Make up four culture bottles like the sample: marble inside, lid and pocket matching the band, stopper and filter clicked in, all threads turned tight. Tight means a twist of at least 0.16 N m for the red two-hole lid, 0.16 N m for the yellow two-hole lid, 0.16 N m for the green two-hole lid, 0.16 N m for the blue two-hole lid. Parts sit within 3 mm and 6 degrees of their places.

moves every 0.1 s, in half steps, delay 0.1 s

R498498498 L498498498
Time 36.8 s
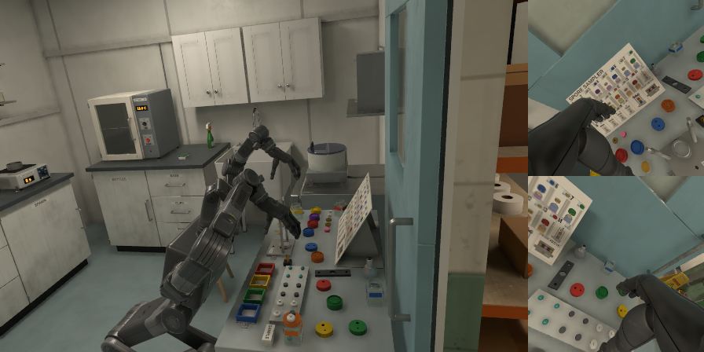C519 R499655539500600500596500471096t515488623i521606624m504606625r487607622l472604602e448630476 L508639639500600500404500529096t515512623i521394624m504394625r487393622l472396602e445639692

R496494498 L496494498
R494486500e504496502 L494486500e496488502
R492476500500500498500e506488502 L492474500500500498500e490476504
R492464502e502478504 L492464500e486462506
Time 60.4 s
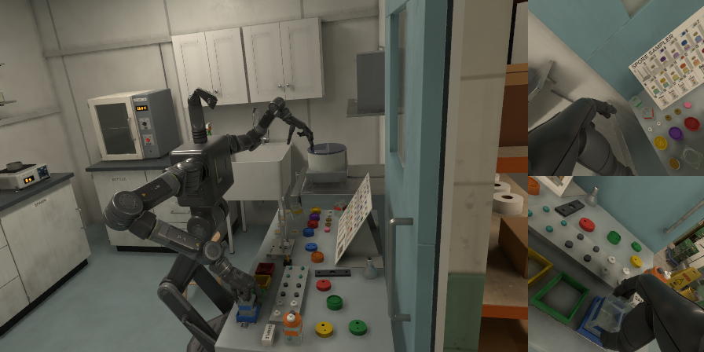C519 R463704515500600500598500478049t516514624i524578625m506578625r490543556l478542551e380607507 L534619718500600500403500524096t515512623i524395624m506394625r489460572l479462571e469622766

Lr501499497
Rt500507499i500497499m500497499 L508506498t500495501i500508501m500506500r500499498l501500498
R502498500t501500500i500501500m500499500 L522516492t500489501m500511500
R502496500t501499500m500501500 L544534485500498500500t500492501i500507501m500512500r500500499
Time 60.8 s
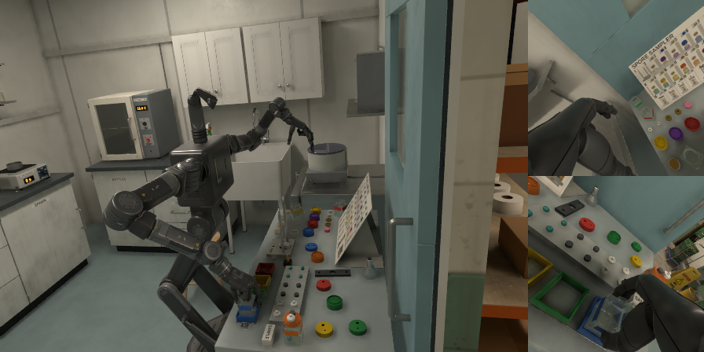C519 R463704515500600500598500478050t515513624i524578625m506579625r490543556l478542551e380607507 L535620717500600500403500524096t515510624i524399625m506397625r490460567l479461561e469622765

Rt501499500i500502500m500502500 L568556479500496500500t500494500i500505500m500505500e510484498
Rt500498500i500502500m500502500 L585578474500494500500t500498500i500501500e536520481
R502498500t500497500i500503500m500503500 L597588470500494500500t500489501i500505500m500504500r500500499l500500498e563560459
R502486500t500493500i500508500m500507500r500498504l501498502 L601592466t500498500i500501500m500502500r499500500l500500499e571582443
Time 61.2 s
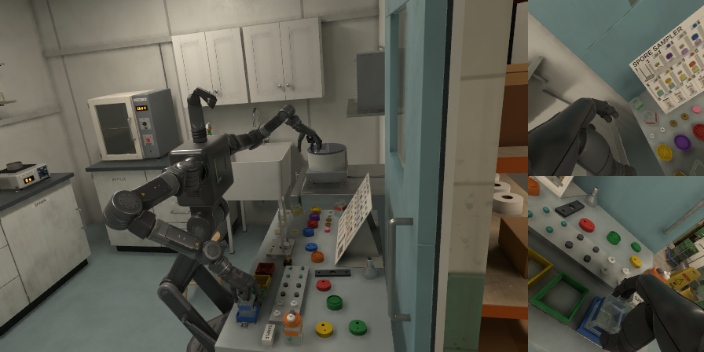C519 R463704515500600500598500478055t515511624i524581625m506581625r490543556l478542551e380606507 L548632713500600500402500521082t515501624i524405626m506405625r490460566l479461560e472621765

R502466500m500507500r500499503l501497503 L603592464500496500500t500492501i500504501m500504500r500500499
R502434498t500496500r500498507l500498505 L601592464500494498500t500503500i500500499m500499500r500500501l500500501
R504402498r500500504l500499503e464458523 L599590466500494498500i500500499
R512378498r500500504l500500502e459456527 L597592468500494498500t500504499i500499499
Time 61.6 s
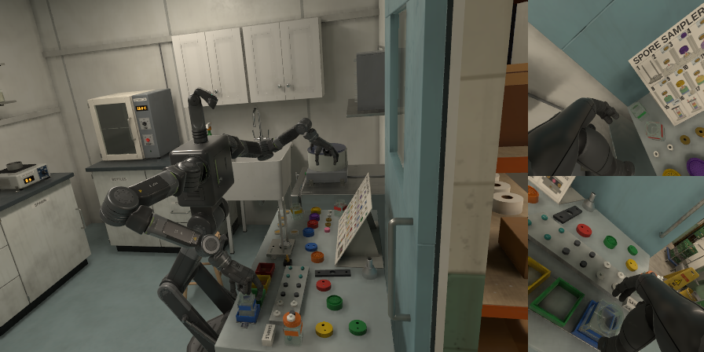C519 R464695515500600500598500478068t515505624i524588625m506588625r490541561l478539555e377603508 L568650707499600500402499518074t515496625i524408626m506408625r490460566l479461559e485635753

R524366500r500500502l501500502 L599594468500494498500i500499500
R538368499r500500502 L599594468502494498500
R554370497r500500502l501500502 L601592466502494498500
R566378495l500500502 L599592466
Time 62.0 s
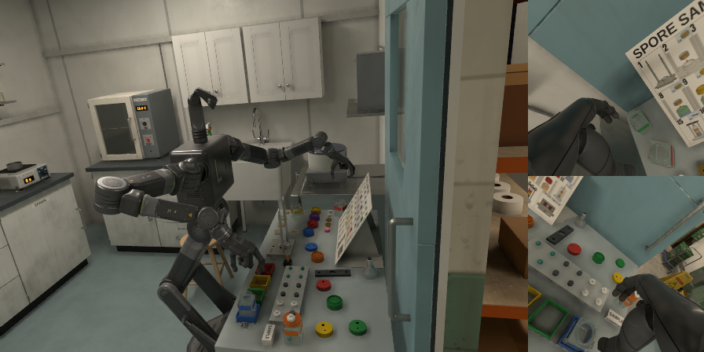C519 R469669514500600500598500478068t515505624i524588625m506588625r490541564l479539557e371596513 L587668701499600500401499514078t515499624i524407625m506407625r490460567l479461560e496644739

R572388495r500499501 L593590468500496498500
R566404495r500499501 L575580474500496498500
R552428497 L548564483
R532454499 L524542492
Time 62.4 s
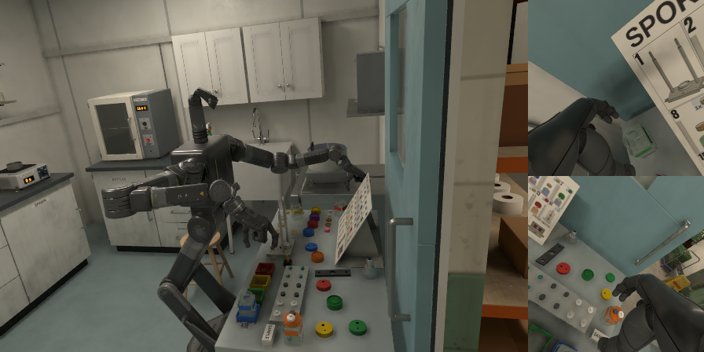C519 R482649513500600500598500478068t515505624i524588625m506588625r490541566l478539559e379599508 L604685695499600500401499511078t515499624i524407625m506407625r490460567l479461560e505647723

L506522498
R500492502
hold
R498498502
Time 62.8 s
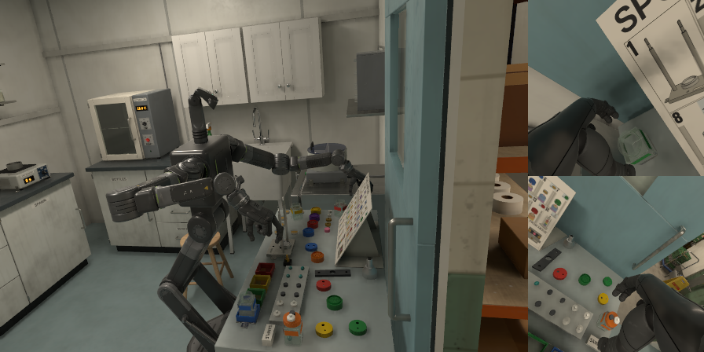C519 R485645513500600500598500478068t515505624i524588625m506588625r490540566l478539559e383601506 L605690694500600500401500511078t515499624i524407625m506407625r490460567l479461560e507648719

L500498502
hold
L502498504
R498500502 L502498504
hold
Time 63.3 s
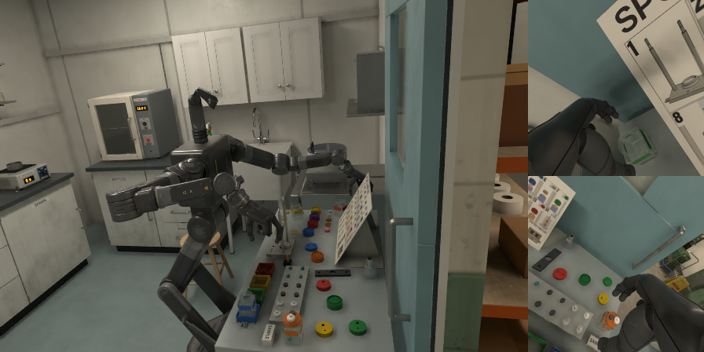C519 R485645513500600500598500478068t515505624i524588625m506588625r490540566l478539559e383601506 L606690695500600500401500511078t515499624i524407625m506407625r490460567l479461560e507647719

R498498502
R498498502
hold
L500502502t500496500i500503500m500502500
L500520502500498500500t500494500i500506500m500505500
L500542500t500494500i500506500
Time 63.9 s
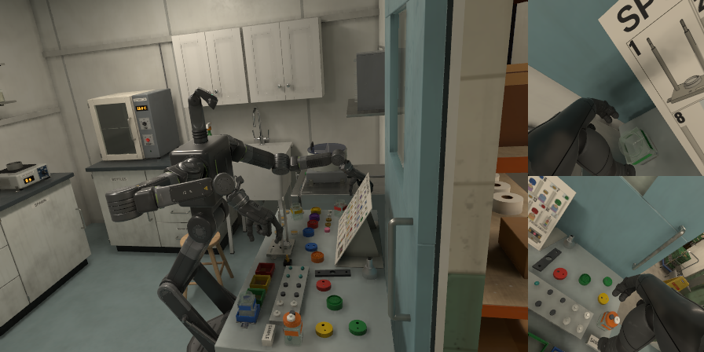C519 R485645513500600500598500478068t515505624i524588625m506588625r490540566l478539559e383601506 L606690695500600500401500511077t515499624i524407625m506407625r490460567l479461560e507647719

L500560500t500494500i500506500m501505500
L502564500t500494500i500506500m501505500
L502554500t500495500i500506500m500505500
L500538502t500495500i500506500m500505500
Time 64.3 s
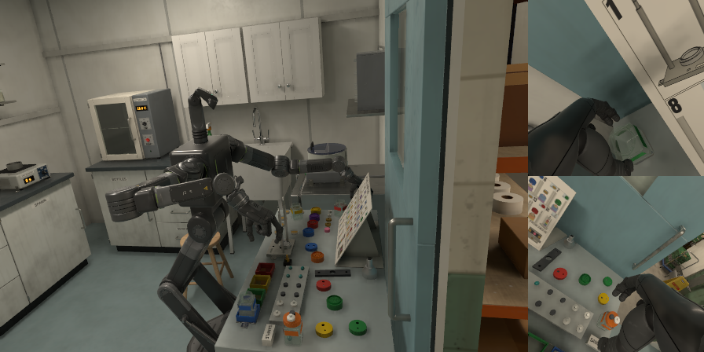C519 R485645513500600500598500478068t515505624i524588625m506588625r490540566l478539559e383601506 L606700695500600500401500510062t515491624i524415625m507413625r490460567l479461560e506650716

L498518502t500496500i500505500m500505500
Lt500501500i500505500m500505500
Li500500501m500505500
Li500499500m500505500
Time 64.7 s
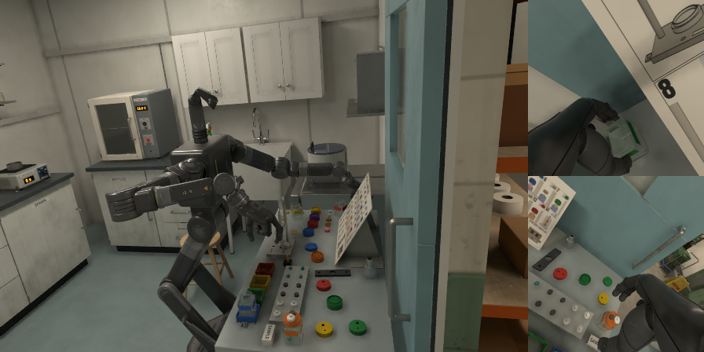C519 R485645513500600500598500478068t515505624i524588625m506588625r490540566l478539559e383601506 L606705695500600500401500510053t515488624i524421625m506419625r490460567l479461560e506651714

L500500502m500505500
Lt500496500i500502499m500501499r500500499
Lt500488500i499506500m500503499r500500497l500500498
Lt501481498i499509499m500506498l501500497
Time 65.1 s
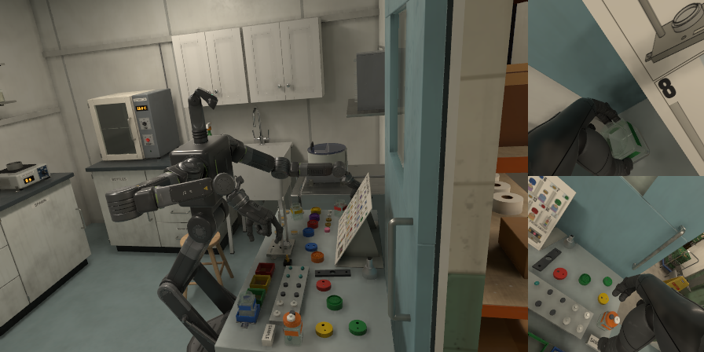C519 R485645513500600500598500478068t515505624i524588625m506588625r490540566l478539559e383601506 L606705695500600500401500510053t515490624i524420625m506423625r490460566l479461560e506651714

Lt501482498i499508499m500508498r500500497
Lt501482498i500510499m500510498r500500497l501499497
Lr500500497
L500496500t501484498i499509499r500500497l501500498
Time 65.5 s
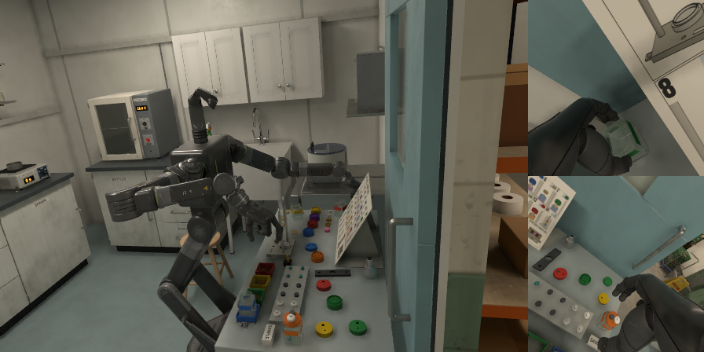C519 R485645513500600500598500478068t515505624i524588625m506588625r490540566l478539559e383601506 L606705695500600500401500510049t515487624i524423625m507422625r490460563l479461557e506651714

L500492500i499508499m499508498r500500497l500500498
L500482500t501485498l500500498
L500468502r500499497l500500498
L494442502i500507499l500499498
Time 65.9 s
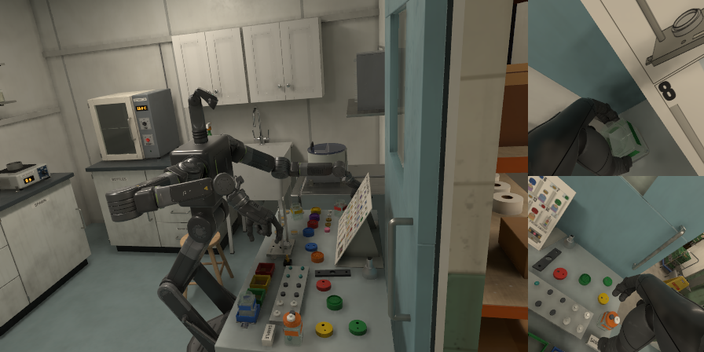C519 R485645513500600500598500478068t515505624i524588625m506588625r490540566l478539559e383601506 L606704695500600500401500510049t515487624i524423625m506423625r490460559l479460554e506651714

L486408502
L472382501t500486498r500499498
L454372499i499507499m500507499l500499499e487474556
Re500508498 L438376499r499499499
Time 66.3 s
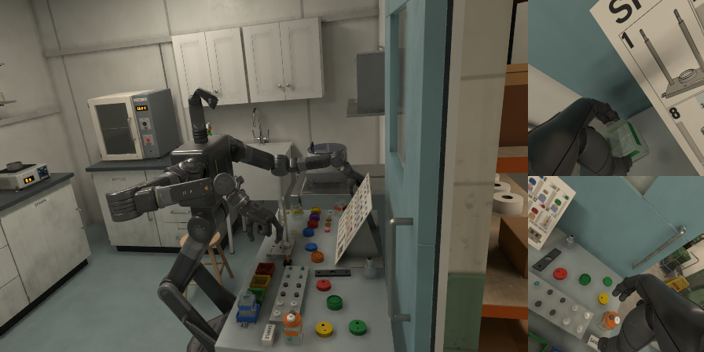C519 R485645513500600501598500478068t515505624i524588625m506588625r490540566l478539559e383601506 L604689695500600500401500510049t515487624i524423625m506423625r490459557l479459552e505649720

L426384498
L430406499
L442430499r500499499
L462456501
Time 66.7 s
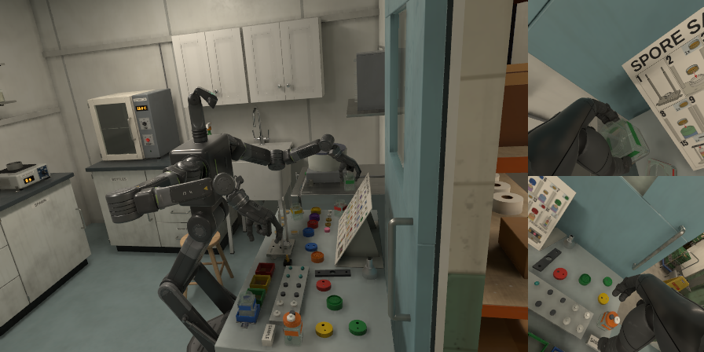C519 R485645514500600501598500478068t515505624i524588625m506588625r490540566l478539559e383602506 L591666694501600500401501510049t515487624i524423625m506423626r490458556l478459551e501644731

L482480502
hold
hold
hold
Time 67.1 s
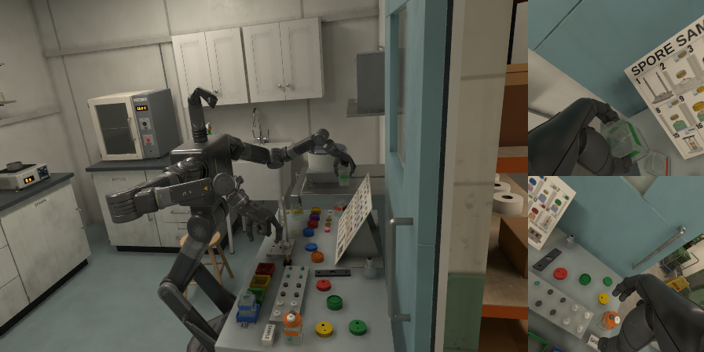C519 R484645514500600500598500478068t515505624i524588625m506588625r490540566l478539559e383602506 L586661694500600500401500510049t515487624i524423625m506423626r490457556l478459551e500643734

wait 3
L498496500
hold
hold
L500498500
hold
hold
B494495500
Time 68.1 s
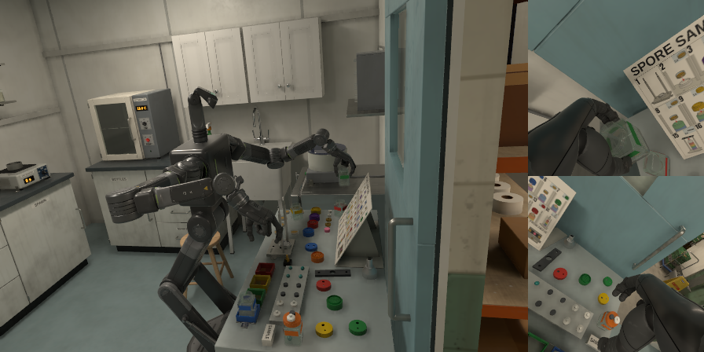C519 R485645514500600500598500478068t515505624i524588625m506588625r490540566l478539559e383602506 L586661694500600500401500510049t515487624i524423625m506423626r490457556l478459551e500643734

B483485501
B471474502
B464468502
B463468502
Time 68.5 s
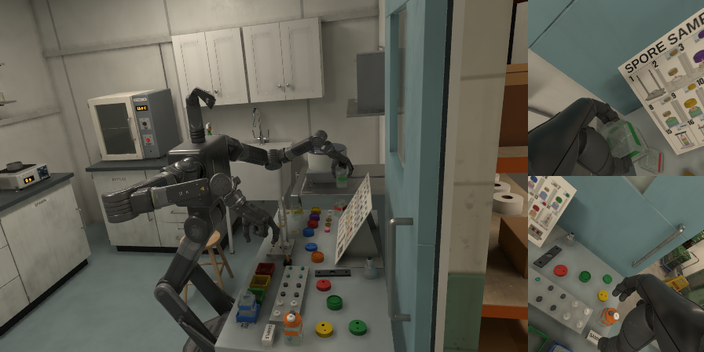C519 R480645511499600500598501479068t515505624i524588625m506588625r490540566l478539559e376601502 L580662691499600500400499510049t515487624i524423625m506423626r490457556l478459551e492643730

B470473501
B481483501
hold
hold
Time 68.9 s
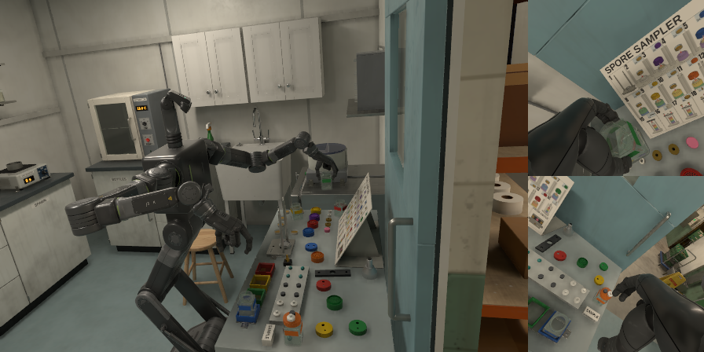C519 R460645501501600501598499479068t515505624i524588625m506588625r490540566l478539559e362602493 L561659682501600501400501510049t515487624i524423625m506423626r490457556l478459551e477643722

hold
hold
R486498494
hold
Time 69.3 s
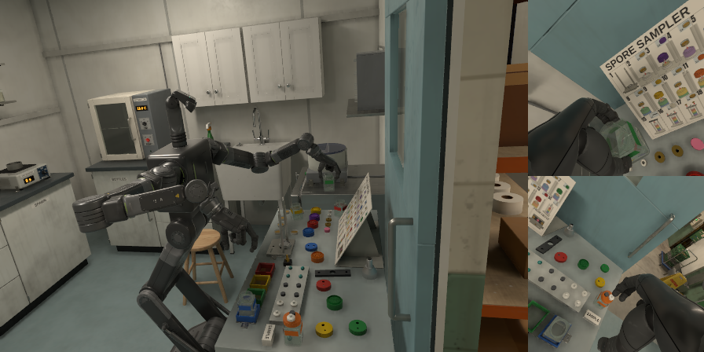C519 R465645503500600500598500479068t515505624i524588625m506588625r490540566l478539559e362602494 L565662684499600500400499509049t515487624i524423625m506423626r490457556l478459551e477643723

hold
L502500502
Lt502486498r500499500
hold
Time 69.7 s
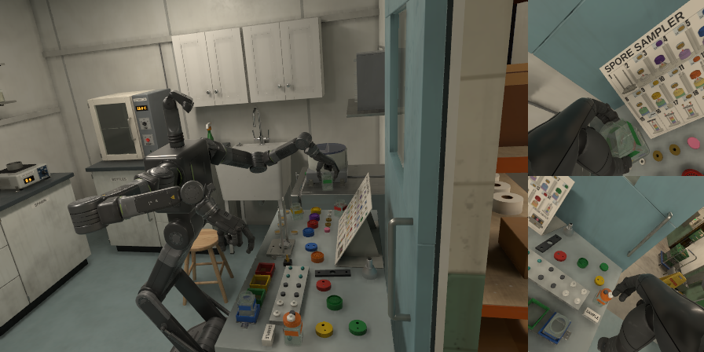C519 R463645502500600501598500479068t515505624i524588625m506588625r490540566l478539559e362602494 L563661683500600500400500510049t515487624i524423625m506423626r490457556l478459551e477643722

hold
L498480500
L496466496
L488470478500506500500
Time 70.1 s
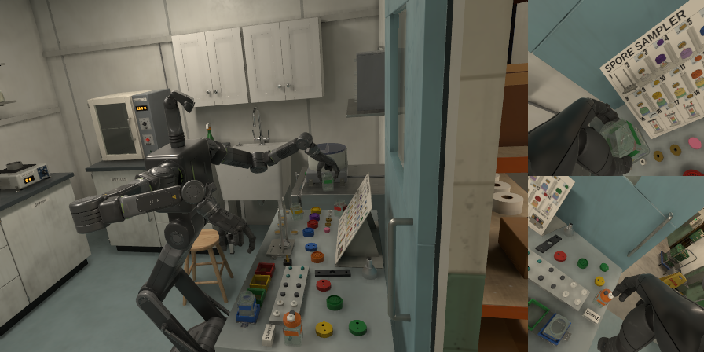C519 R463645502500600500598500479068t515505624i524588625m506588625r490540566l478539559e362602494 L563660683500600500400500509049t516487624i524423625m506423626r490457556l478459551e477643722

L479490454500514500500
L464508417500526500500
L452516391500534500500
L445520373500538500500
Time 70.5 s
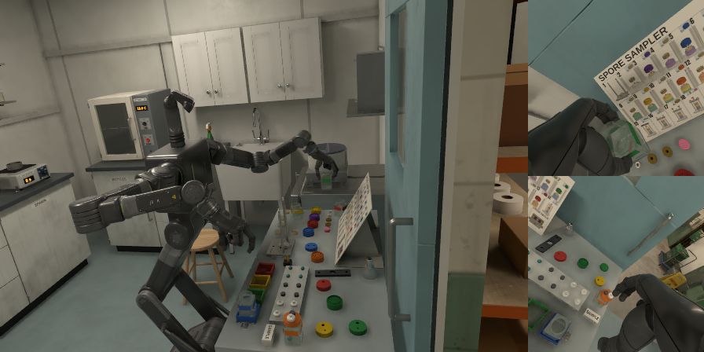C519 R463645502500600500598500479068t515505624i524588625m506588625r490540566l478539559e362602494 L560657674500600500402500518049t516487624i524423625m506423626r490457556l478459551e478643720

L443520369500540500500t500486499
L441522369498540500500
L441522369498540502500
L441520371500540502500
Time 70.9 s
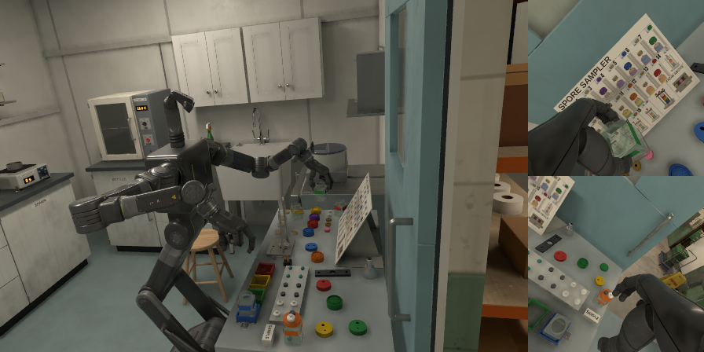C519 R463645502500600500598500479068t515505624i524588625m506588625r490540566l478539559e362602494 L548662648500600500410500544049t516488624i523423625m506423626r490457556l478459551e480649712

L441520369500540500500
L439520373498540500500
L433520373498540500500
L428520379498540500500
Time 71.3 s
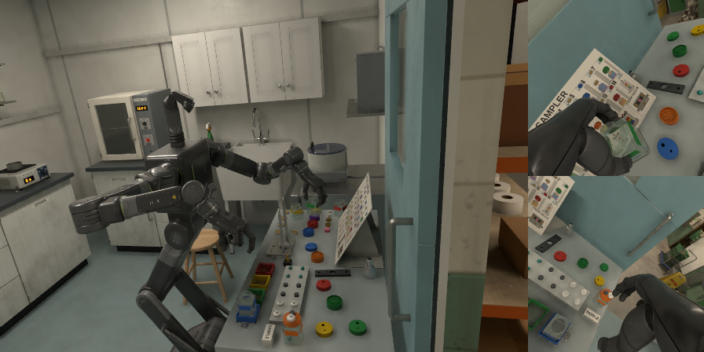C519 R463645502500600500598500479068t515505624i524588625m506588625r490540566l478539559e362602494 L536667622500600500426500567049t515488624i523423625m506423626r490457556l478459551e483653699

L424520380500540500500
L420522382500540500500
L416520386498540500500
L410520390498540500500
